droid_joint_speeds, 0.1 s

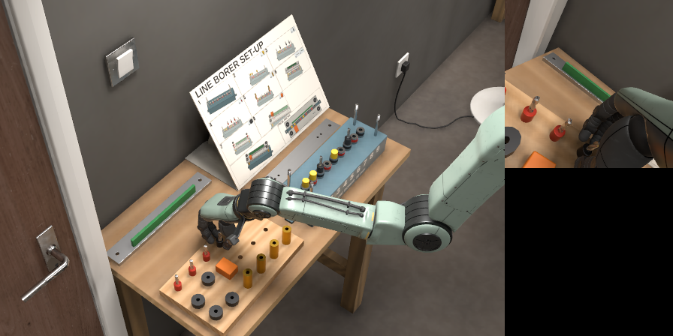R joints -20 14 86 -19 -69 32, 652 162 45, 0 -1 -100, 99 -17 0, 21, tips 19 36 149, 31 76 150, 8 76 149, -13 48 80. Torso joints 721. Base. Camera 71 1035 1426, 33 -59 -73, -87 -49 0

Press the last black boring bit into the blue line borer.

[0.01, 0.01, -0.02, 0.00, 0.01, 0.00, 0.81, 0.000, 0.000, 0.000, 0.000, 0.000, 0.000, 0.000, 0.000, 0.000, 0.000, 0.000, 0.000, 0.000, 0.000, 0.000, 0.00]
